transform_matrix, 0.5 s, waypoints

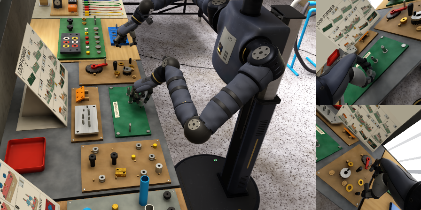R 472 -367 112, 0 0 -100, 99 16 0, 25, tips 16 19 107, 16 75 108, 6 44 74, -10 40 67, -21 39 59. L 448 -18 40, 1 -2 -100, -96 27 -2, 16, tips 17 -30 125, 24 -62 126, 6 -61 125, -10 -43 56, -22 -42 51. Base. Camera 685 1109 890, -21 -77 -60, -97 21 8
right matrix: -0.161 0.987 0.005 0.472 0.987 0.161 0.000 -0.367 0.000 0.005 -1.000 0.112; gripper: 0.025; thumb: 0.016 0.019 0.107; index: 0.016 0.075 0.108; middle: 0.006 0.044 0.074; ring: -0.010 0.040 0.067; little: -0.021 0.039 0.059
left matrix: -0.273 -0.962 0.013 0.448 -0.962 0.273 -0.021 -0.018 0.017 -0.019 -1.000 0.040; gripper: 0.016; thumb: 0.017 -0.030 0.125; index: 0.024 -0.062 0.126; middle: 0.006 -0.061 0.125; ring: -0.010 -0.043 0.056; little: -0.022 -0.042 0.051
base: 0.000 0.000 0.000

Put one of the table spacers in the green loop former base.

right matrix: -0.161 0.987 0.004 0.472 0.987 0.161 0.000 -0.367 0.000 0.004 -1.000 0.112; thumb: 0.016 0.019 0.106; little: -0.021 0.039 0.060
left matrix: -0.273 -0.962 0.013 0.448 -0.962 0.272 -0.022 -0.017 0.018 -0.019 -1.000 0.026; gripper: 0.001; thumb: 0.018 -0.044 0.121; index: 0.023 -0.055 0.124; middle: 0.006 -0.056 0.123; little: -0.021 -0.042 0.051
